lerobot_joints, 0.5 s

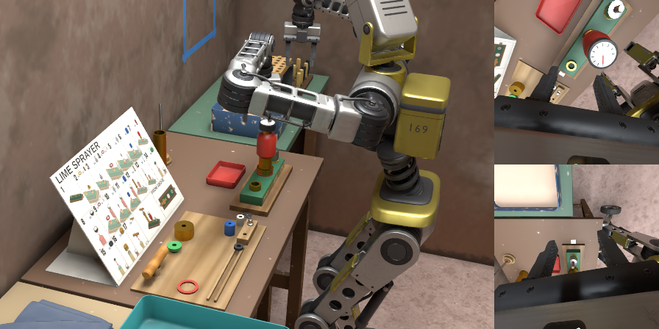R joints 109 78 -84 119 -74 110 121, 334 -335 292, 0 0 -100, -97 -23 0, 64. L joints 103 19 -88 105 103 -93 -160, 365 12 243, 0 0 -100, -92 -39 0, 56. Torso joints 396. Base. Camera -106 1689 1021, 25 -85 -47, -95 -30 4
{"right_j1.pos": 109.3, "right_j2.pos": 77.7, "right_j3.pos": -83.8, "right_j4.pos": 118.9, "right_j5.pos": -73.6, "right_j6.pos": 109.6, "right_j7.pos": 120.7, "right_grip.pos": 58, "left_j1.pos": 102.5, "left_j2.pos": 18.7, "left_j3.pos": -87.7, "left_j4.pos": 105.4, "left_j5.pos": 102.9, "left_j6.pos": -92.7, "left_j7.pos": -159.5, "left_grip.pos": 51, "t1.pos": 395.6, "forward.pos": 0.0, "left.pos": 0.0, "turn_left.pos": 0.0}

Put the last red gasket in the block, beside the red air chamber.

{"right_j1.pos": 109.3, "right_j2.pos": 77.8, "right_j3.pos": -83.8, "right_j4.pos": 118.8, "right_j5.pos": -73.6, "right_j6.pos": 109.6, "right_j7.pos": 120.7, "right_grip.pos": 58, "left_j1.pos": 101.8, "left_j2.pos": 27.1, "left_j3.pos": -88.2, "left_j4.pos": 107.2, "left_j5.pos": 102.4, "left_j6.pos": -93.6, "left_j7.pos": -154.3, "left_grip.pos": 51, "t1.pos": 395.6, "forward.pos": 0.0, "left.pos": 0.0, "turn_left.pos": 0.0}
